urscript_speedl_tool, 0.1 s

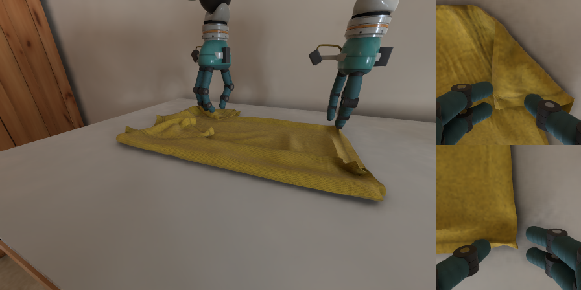R 262 111 367, 0 100 0, 42 0 91, 34, tips 0 -26 146, 12 25 147, -12 25 147. L -6 107 468, 0 100 0, 73 0 68, 30, tips 0 24 146, 12 -23 146, -12 -23 147. Base. Head 24 26. Camera 947, 0 44 90, 100 0 0

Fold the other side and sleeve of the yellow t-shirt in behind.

speedl(in_tool([0.006, -0.008, 0.035, 0.00, 0.00, 0.00]), a=5) # right
rq_move(187) # right
set_thumb([0.000, 0.000, 0.000]) # right
set_index([0.000, 0.000, 0.000]) # right
set_middle([0.000, 0.000, 0.000]) # right
speedl(in_tool([0.003, -0.010, 0.040, 0.00, 0.00, -0.12]), a=5) # left
rq_move(194) # left
set_thumb([0.000, 0.000, 0.000]) # left
set_index([0.000, 0.000, 0.000]) # left
set_middle([0.000, 0.000, 0.000]) # left
set_base([0.000, 0.000, 0.00])
set_head([0.00, 0.00])
